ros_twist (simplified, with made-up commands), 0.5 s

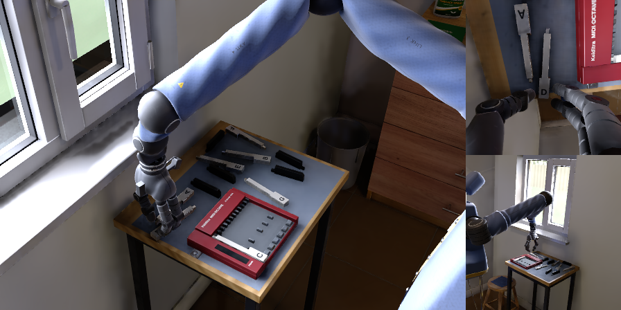R 767 180 49, 0 1 -100, -100 -1 0, 30, tips 0 -27 177, 15 26 178, -15 26 179. Base. Camera -25 773 1098, 52 -56 -65, -72 -69 2

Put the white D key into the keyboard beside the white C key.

twist: {linear: {x: -0.001, y: -0.001, z: -0.051}, angular: {x: 0.00, y: 0.00, z: 0.02}}
gripper: {position: 0.030}
thumb: {thumb_x: 0.000, thumb_y: 0.000, thumb_z: 0.000}
index: {index_x: 0.000, index_y: 0.000, index_z: 0.000}
middle: {middle_x: 0.000, middle_y: 0.000, middle_z: 0.000}
cmd_vel: {linear: {x: 0.000, y: 0.000}, angular: {z: 0.000}}
